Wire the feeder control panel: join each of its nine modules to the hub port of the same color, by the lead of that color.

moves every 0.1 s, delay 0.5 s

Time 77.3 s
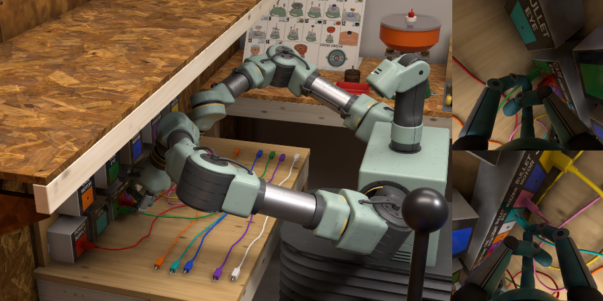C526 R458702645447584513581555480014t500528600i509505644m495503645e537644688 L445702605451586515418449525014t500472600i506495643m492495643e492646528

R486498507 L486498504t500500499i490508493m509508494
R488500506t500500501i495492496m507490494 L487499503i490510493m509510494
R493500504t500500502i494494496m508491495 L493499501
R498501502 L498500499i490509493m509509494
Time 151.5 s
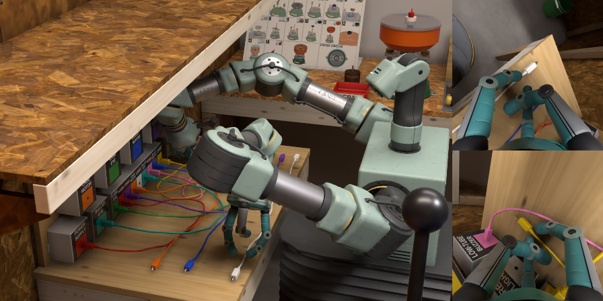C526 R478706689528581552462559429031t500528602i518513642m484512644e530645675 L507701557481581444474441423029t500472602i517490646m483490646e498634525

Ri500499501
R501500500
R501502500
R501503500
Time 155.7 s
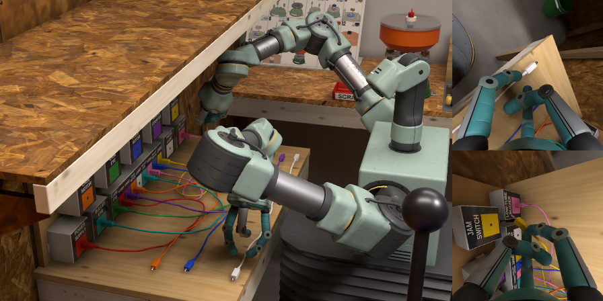C526 R485681694462581545553559439013t500528601i507503643m493502643e566627706 L507701557481581444474441423029t500472602i517490646m483490646e498634525

R489504504500482501500
R494502502500490500500
hold
R500499500
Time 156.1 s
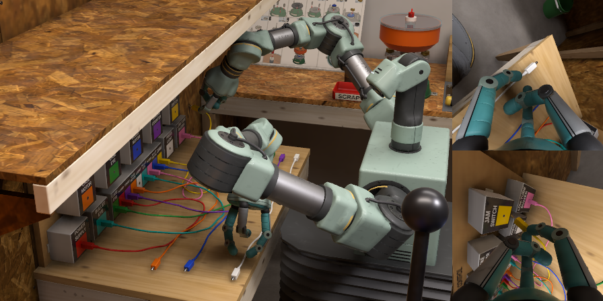C526 R483677698447581526572559463013t500528601i507503643m493502643e576632716 L507701557481581444474441423029t500472602i517490646m483490646e498634525

hold
R501499500500500501500
hold
hold
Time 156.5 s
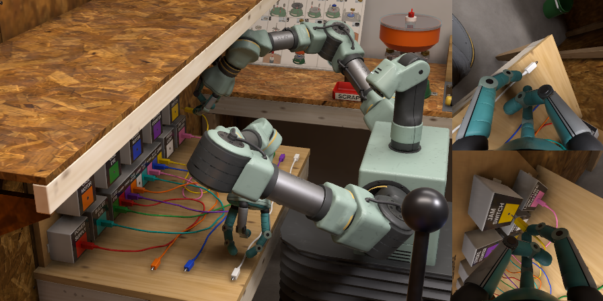C526 R480678699444581518577559475013t500528601i507503643m493502643e576636718 L507701557481581444474441423029t500472602i517490646m483490646e498634525

hold
hold
hold
R500498498
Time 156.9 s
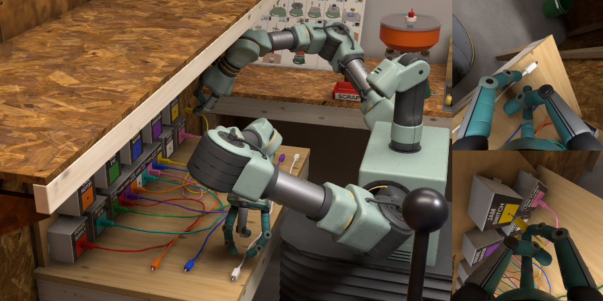C526 R480678699443581517577559475013t500528601i507503643m493502643e577636719 L507701557481581444474441423029t500472602i517490646m483490646e498634525

hold
hold
hold
hold
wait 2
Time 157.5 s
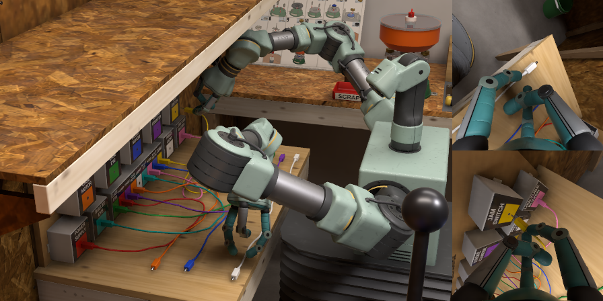C526 R480678699443580517577559475013t500528601i507503643m493502643e577636719 L507701557481581444474441423029t500472602i517490646m483490646e498634525

R498497499500498496500
R495496500499497493500
R493497500499498493500
R494499500
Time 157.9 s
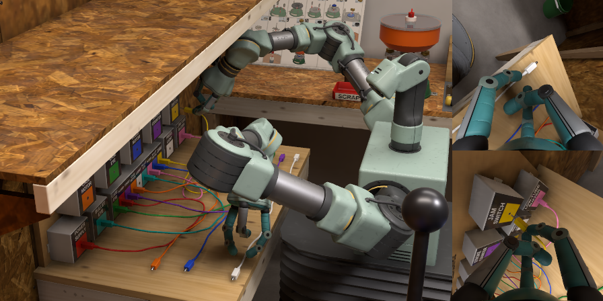C526 R479678699443580517577559475013t500528601i507503643m493502643e576636719 L507701557481581444474441423029t500472602i517490646m483490646e498634525

R495501499500500498500
R496502498
R497503497
R497503497
R497502499
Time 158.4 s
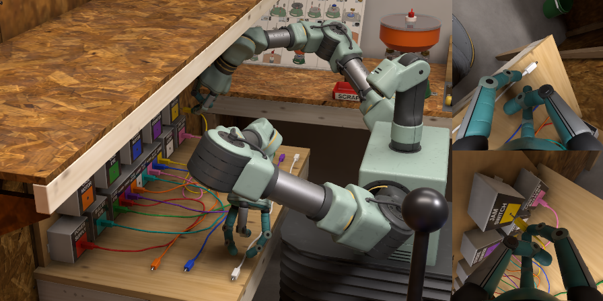C526 R478678699448584515581554477013t500528601i507503643m493502643e573635716 L507701557481581444474441423029t500472602i517490646m483490646e498634525

R497500500
R497498501
R497496501
R498496501
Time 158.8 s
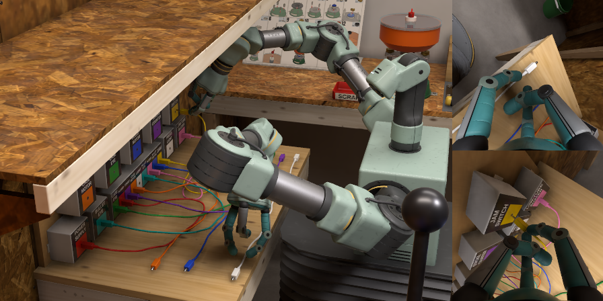C526 R476679699449585515581553477013t500528601i507503643m493502643e571635716 L507701557481581444474441423029t500472602i517490646m483490646e498634525

hold
hold
hold
hold
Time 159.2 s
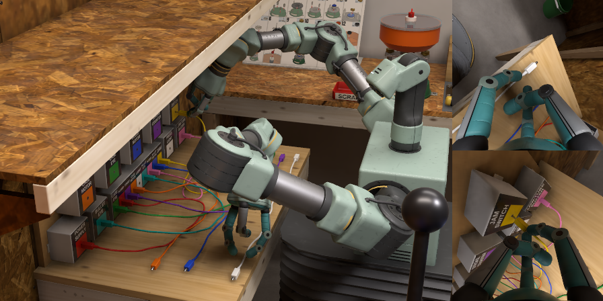C526 R475679699449585515581553477013t500528601i507503643m493503643e571636715 L507701557481581444474441423029t500472602i517490646m483490646e498634525

hold
R497497501
R494496502
R490495503
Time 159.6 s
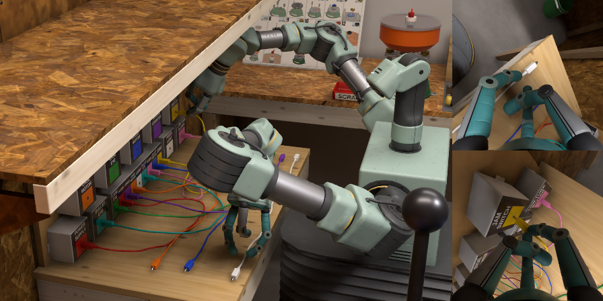C526 R475679699449585515581553477013t500528601i507504643m493503643e570636715 L507701557481581444474441423029t500472602i517490646m483490646e498634525

R488496504t500500499
R487497504
R486497504t500500501i493494496m508493495
R486498504m508491494
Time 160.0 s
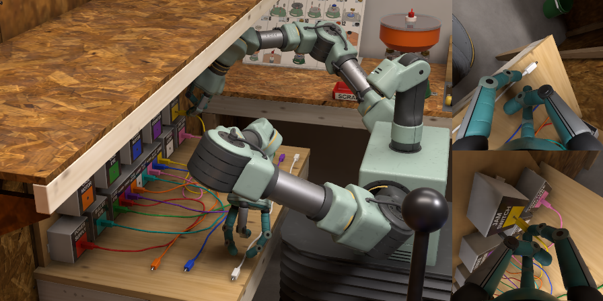C526 R474679699449585515582553477014t500528601i507505643m493504643e570635715 L507701557481581444474441423029t500472602i517490646m483490646e498634525

R488499504i493492495
R494499502i492492495m508491494
R499501501
R504502499
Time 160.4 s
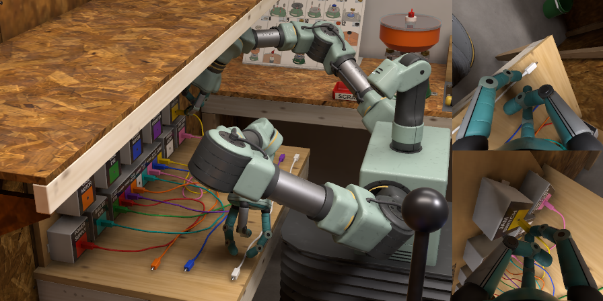C526 R472678700450585515582553476018t500528601i508509644m493509644e567635713 L507701557481581444475441423029t500472602i517490646m483490646e498634525

R508503498
R508502498
Rt500500499
Ri492498496m509497495
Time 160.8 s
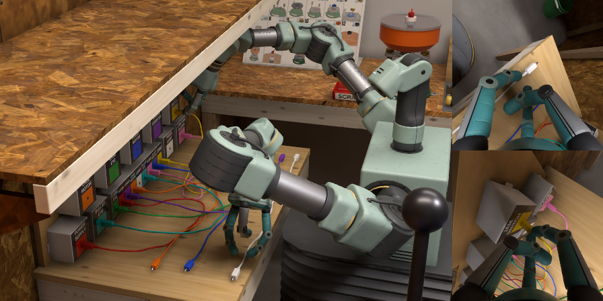C526 R471677700450585515582552476020t500528602i508511644m493511644e566635713 L507701557481581444474441423029t500472602i517490646m483490646e498634526

Ri492500497m509499496
Rt500500501
hold
hold
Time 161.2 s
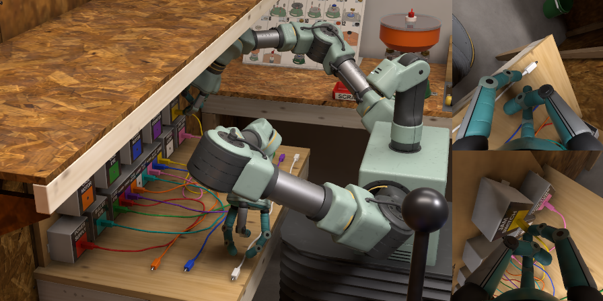C526 R472679700449585515581553477014t500528602i508504643m493503643e569636714 L507701557482581444474441423029t500472602i517490646m483490646e498634525

Ri508505500m491505501
Rt500500498i508505499m492505499
Ri508504499m492504499
Ri508504502m492505502
Ri504502503m496503503
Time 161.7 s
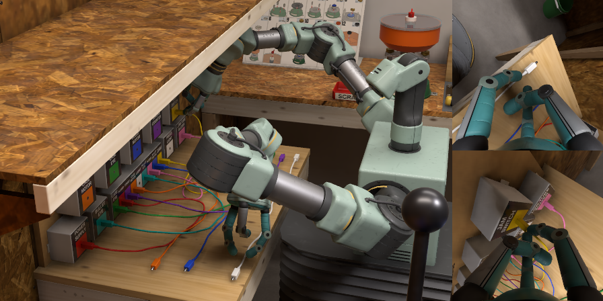C526 R473679700449585515581553477013t500528602i507504643m493503643e569636715 L507701557481581444474441423029t500472602i517490646m483490646e498634525

Rt500500501i501501503m499501503
Ri499500502m501500502
Rt500500502
hold
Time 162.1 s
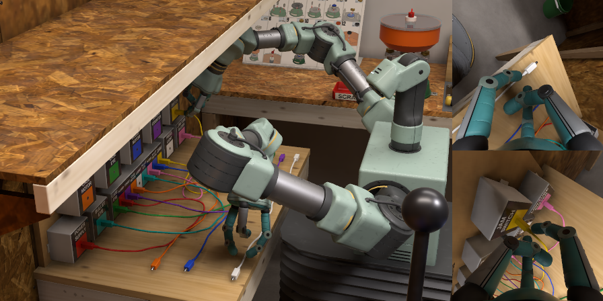C526 R473678700449585515581553477026t500528600i516509643m484508643e569636715 L507701557481581444474441423029t500472602i517490646m483490646e498634525

hold
R502495499
R505491498
R514485495500504501500
R524483491500509501500
R538484486501518501500e518478495
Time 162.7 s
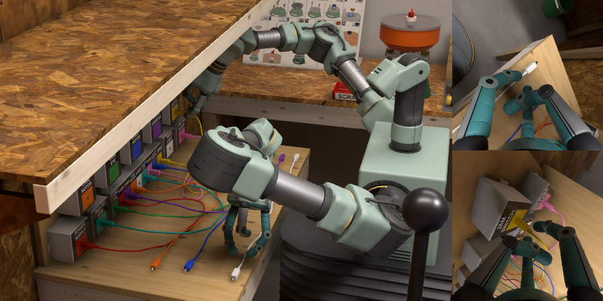C526 R473679700449585515581553477029t500529602i517510646m483510646e569636715 L507701557481581444474441423029t500472602i517490646m483490646e498634525

R549487483501525500500
R557492480502531500500
R560498479501534500500
R559508479501536500500
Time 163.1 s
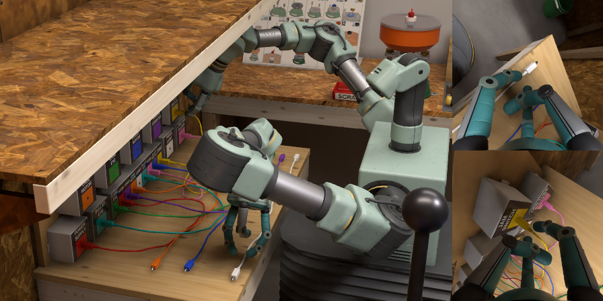C526 R475676699449584516581554475029t500529602i517510646m483510646e571634715 L507701557481581444474441423029t500472602i517490646m483490646e498634525

R557517480501536501500
R555526480502537501500
R554532481502536500500
R554534481501537500500
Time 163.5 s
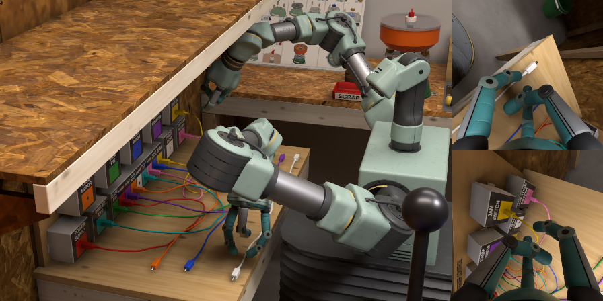C526 R491672694455584531570555455029t500528602i517510646m483510646e578625712 L507701557481581444474441423029t500472602i517490646m483490646e498634525

R554534481501536500500
R555530481501536500500e477501487
R556526481501536500500
R553522482501535500500
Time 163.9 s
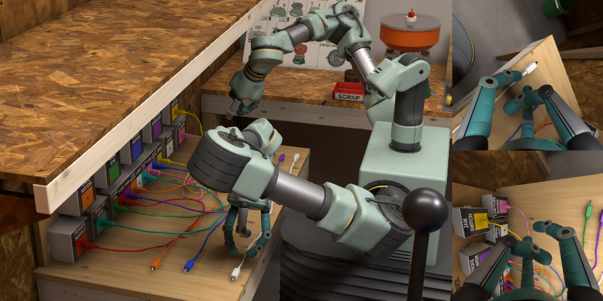C526 R510678688469583548546557431029t500528602i517510646m483510646e578620707 L507701557481581444474441423029t500472602i517490646m483490646e498634525

R548520484501533500500
R536521490501528500500
R525521495501522500500
R513518500500515500500
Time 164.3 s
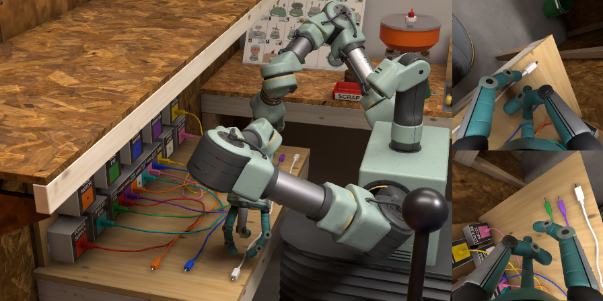C526 R528689683491582557515558420029t500529602i517510646m483510646e571620703 L507701557481581444474441423029t500472602i517490646m483490646e498634525

R507513501500510500500
R503507501
hold
hold
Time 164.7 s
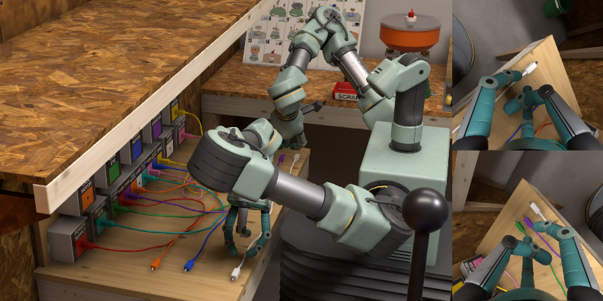C526 R543697678511581558485559421029t500528602i517510646m483510646e564625703 L507701557481581444474441423029t500472602i517490646m483490646e498634525

hold
hold
hold
R502503503 L500503496
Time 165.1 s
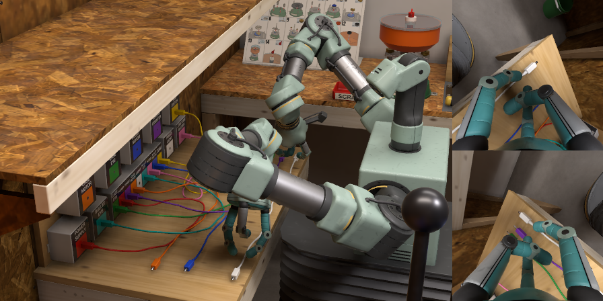C526 R546701678517581557476559423029t500529602i517510646m483510646e562628704 L507701557481581444474441423029t500472602i517490646m483490646e498634525

R504508507500501500500 L499508493
R505514511 L497514489
R505516512 L496516488500499500500
R504514509 L497514490
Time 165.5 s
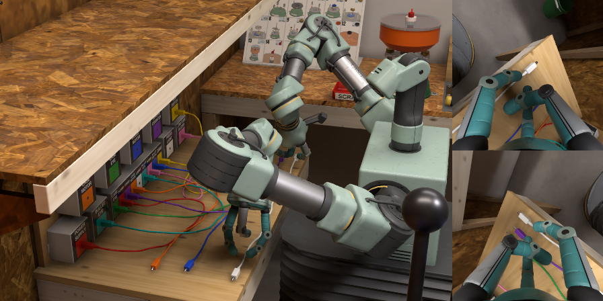C526 R546701678518581556476559423029t500528602i517510646m483510646e562628705 L507701557481581444474441423029t500472602i517490646m483490646e498634525

R504510505 L499510494
R502505502 L501505497
Ri500501501m500501501 L501502499m500500501
Ri501502502m500503502 Li500499502
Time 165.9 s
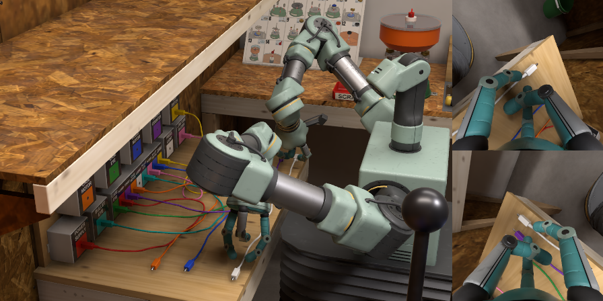C526 R547704681518581556475559423029t500529602i517510646m483510646e563631707 L506704555481581444474441423029t500472602i517490646m483490646e497637523

Ri502504503m500504503 Li501497503m500497502
Ri503506504m499506503 Li501496504m500495503
Ri504507504m498508503 Li503494504m499493503
Ri505509504m497510503 Li484507493m515506495
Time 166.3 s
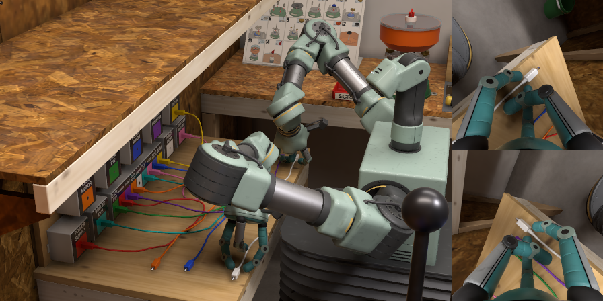C526 R547707682518581556475559423027t500528602i516508645m484508646e563633708 L506707553482581444475441423027t500472602i516491645m483492646e496639522

Li482507490m518507490
hold
R501503501499500500500 Lm511503493
Li490501495m509500496
hold
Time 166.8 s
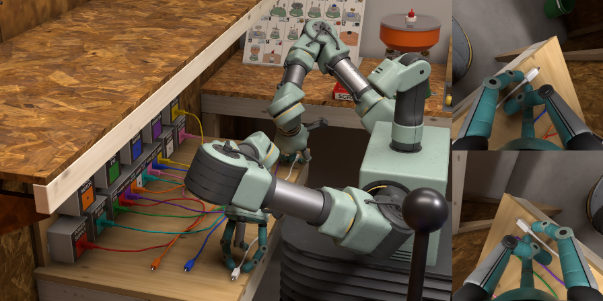C526 R547707682518581556475559423026t500528602i515508647m484508647e563633708 L506707553482581444475441423025t500472602i515493647m484492647e496639522

Lt500500498
R501503501500500500500 Li490501494
hold
hold
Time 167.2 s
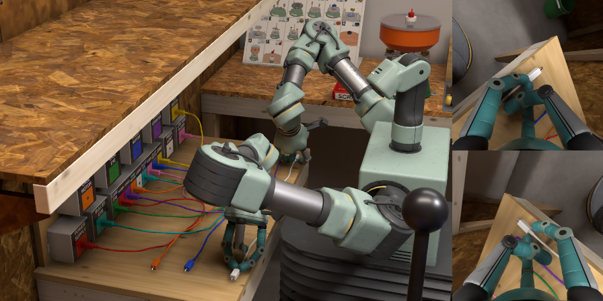C526 R547707682518581556475559423026t500529602i515508647m485508647e563633709 L506708552482581444475441423013t500472602i507498643m493497643e496639522

hold
Ri492496499m509496499
Ri483491490m517491490
Ri484492490m516492490
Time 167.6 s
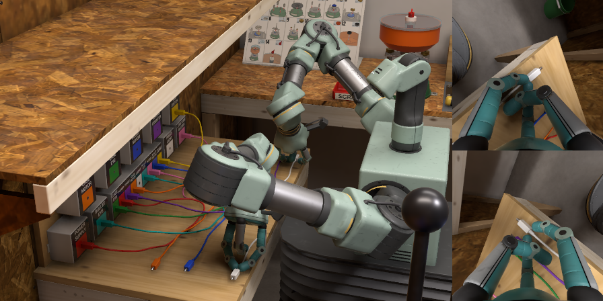C526 R547707682518581556475559423026t500528602i515508647m485508647e563633709 L506708553482581444475441423013t500472601i507497643m493497643e496639522

Ri491495494m508496494
Ri492498497m507499498
Ri492498497
Ri491497496m507498497
hold
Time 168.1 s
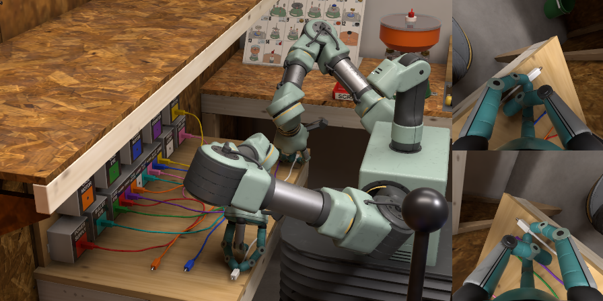C526 R547708683518581556475559423014t500528602i508503644m492503644e563633709 L506708553482581444475441423013t500472600i507497643m493497643e496639522

hold
R500494498500498500500 L501497500500503500500
R499488495500495500500 L502493501500507500500
R493478490500490500500 L503487503500513500500
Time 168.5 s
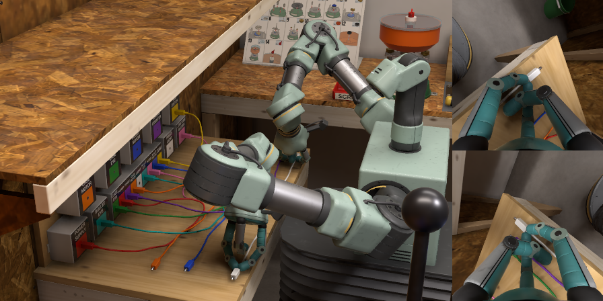C526 R547708683518581556475559423014t500528602i508501644m492502644e563633709 L506708553482581444475441423013t500472600i507497643m493496643e496639522

R486472485500484500500 L503482505500518500500
R470470477500478501500 L501478508500523500500
R456472471500473501500 L499477510500527500500
R443476466500469500500 L495479512500529500500
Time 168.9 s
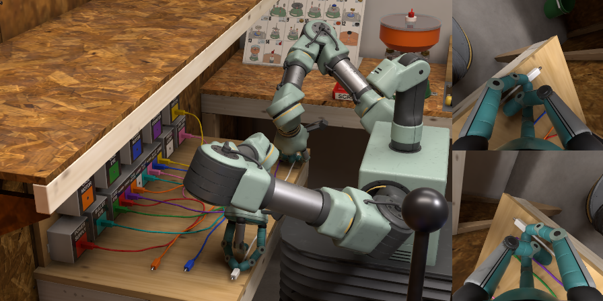C526 R547707682518581556476559423013t500529602i507501643m492501644e563632708 L506708553481581444474441423013t500472600i507497643m493496643e496639522

R436478463500467500500 L491482513500530500500
R432482462501466500500 L487484515500530500500
R431486462500466501500 L485484515500530501500
R431491462500466501500 L485485516500529501500
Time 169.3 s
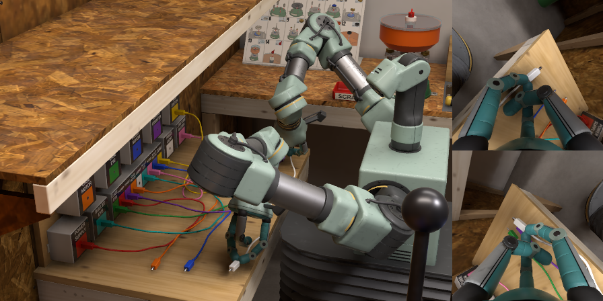C526 R541699677507581558490558419013t500528602i507500643m492501644e562624701 L506702555470581450459441430013t500472600i507497643m493496643e500632522

R431496462500466501500 L485486516500529501500
R431500462500466501500 L485488517500530500500
R431503463500466501500 L484490517500530500500
R432507463500466501500 L484493517500530500500
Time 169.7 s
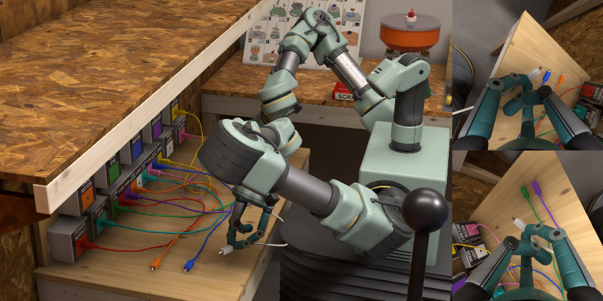C526 R519693665486581557520559422013t500528602i507500643m492501644e556620689 L502696560455581462438442448013t500472600i507497643m493496643e505626520

R433511465500466501500 L483496517501530501500
R437515468500467501500 L483498517501530500500
R442516473499469501500 L483499517500529500500
R452516483499475501500 L484499517500527500500
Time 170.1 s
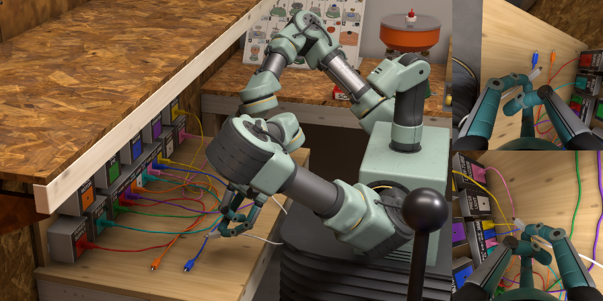C526 R496691652466581548548559435013t500529602i507500643m492501644e547623682 L496692566445581479424441472013t500472600i507497643m493496643e507626513

R462515493499480501500 L486499516500525501500
R474512500500487501500 L489499512501520501500
R484509503500491501500 L493499509501515501500
L496499505
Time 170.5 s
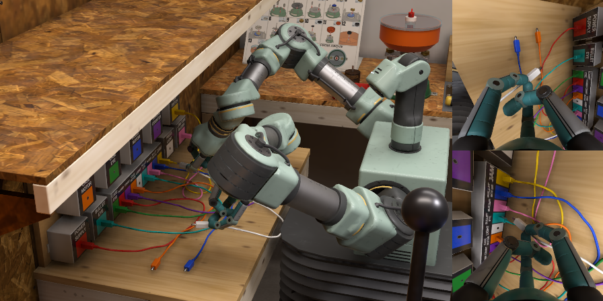C526 R473695640451581532569559457012t500528602i507500643m492501644e539631678 L490691572441581499419441499013t500472600i507497643m493496643e508631505

hold
L500499501500501500500
hold
hold
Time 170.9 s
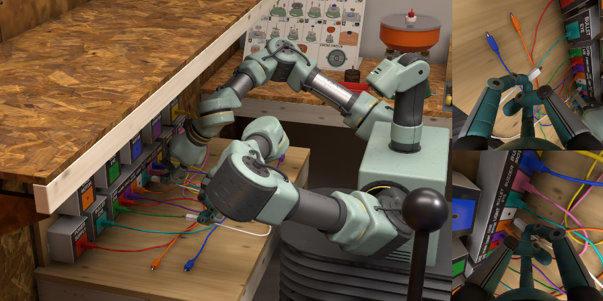C526 R460700637445581520576559473012t500529602i507500643m492501644e535638680 L485692577443581515422441521013t500472600i507497643m493496643e507636499

hold
hold
L502498501
R501499502
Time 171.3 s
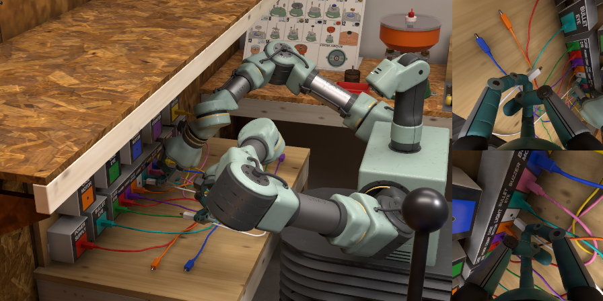C526 R459701637444581518577559475012t500529602i507500643m492501644e535639680 L485692578444581518423441524013t500472600i507497643m493496643e507637498

hold
hold
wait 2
R498499500499501499500
R494500500498503497500
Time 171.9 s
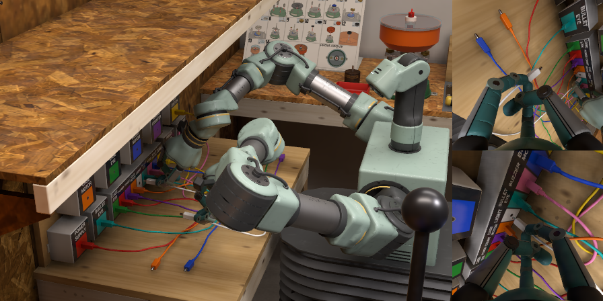C526 R459701637444581518577559475012t500529602i507500643m492501644e535639681 L485692578444581518423441524013t500472600i507497643m493496643e507637498

R493501499
R494503499 L501499501
R497503498
R498503499
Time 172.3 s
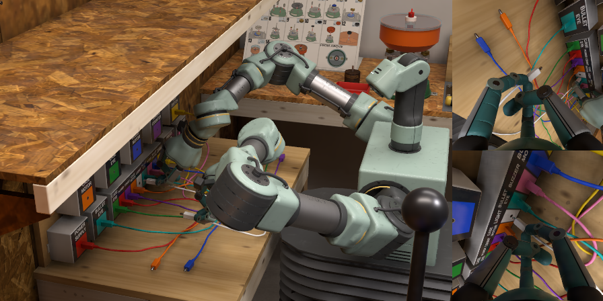C526 R459701638444581518577559475012t500529602i507500643m492501644e535639681 L485692578444581518423441524013t500472600i507497643m493496643e507637498

R498501500
R497500501
R497498502
R496497503
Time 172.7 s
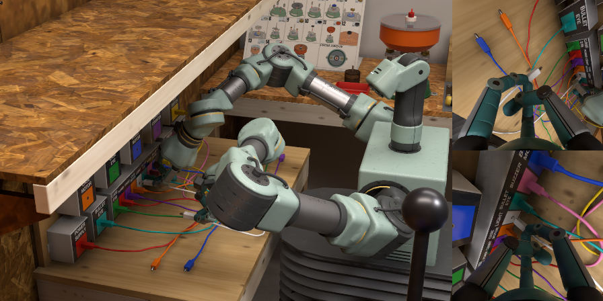C526 R456702637447583519578556472012t500528602i507500643m492501644e533641679 L485692578444581518423441524013t500472600i507497643m493496643e507637499

R497496503i492497495
hold
hold
Rt500500498m507497496
